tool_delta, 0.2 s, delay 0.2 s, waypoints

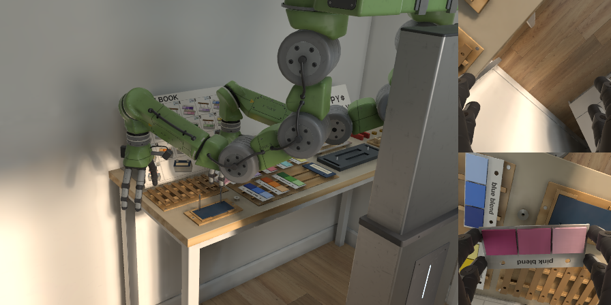R 26 620 1298, 1 100 0, -56 1 -83, 116, tips 18 -66 147, 18 66 147, -18 66 147, -18 -66 147. L -219 603 1120, 0 100 0, -15 0 -99, 126, tips 18 74 147, 18 -74 147, -18 -74 147, -18 74 147. Base. Camera 711, 2 39 92, 100 -4 0

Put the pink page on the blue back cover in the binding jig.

R472568499499499531486t500505501i500491502m500491502r500508503 L500500500 B500500500
